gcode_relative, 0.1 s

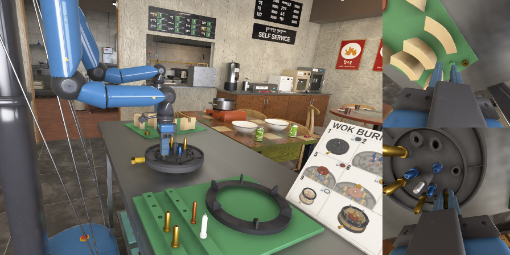R 394 -212 885, 0 0 -100, -16 -99 0, 13. L 513 222 963, 0 0 -100, -64 -77 0, 23. Base. Camera 92 -998 1226, 45 85 -27, 89 -45 7

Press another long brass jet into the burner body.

T1 G91 G1 X0.1 Y-0.2 Z1.0 A0.0 B0.0 C0.0 S0.0
